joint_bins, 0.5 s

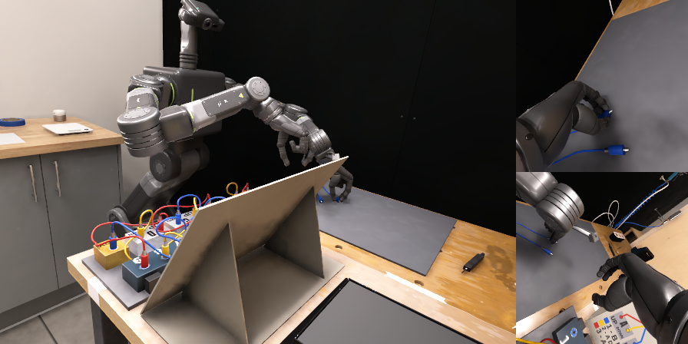R joints 77 46 -63 113 55 -73 36, 519 -135 1050, 18 1 -98, 88 44 16, 34, tips 14 22 124, 24 71 125, 6 72 126, -10 40 66, -21 39 60. L joints 78 13 -88 67 42 -91 100, 608 101 881, -1 0 -100, -72 -69 0, 9, tips 15 -32 124, 23 -57 125, 6 -57 125, -10 -40 60, -21 -39 55. Torso joints 308. Base. Camera 818 -949 1292, -43 84 -32, 87 48 8

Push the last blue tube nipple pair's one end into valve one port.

128 128 128 129 128 128 128 90 128 128 128 128 128 128 128 128 128 128 128 128 128 128 128 134 133 133 138 131 120 125 0 128 128 128 128 128 128 128 128 128 128 127 126 128 127 126 128 128 128 128
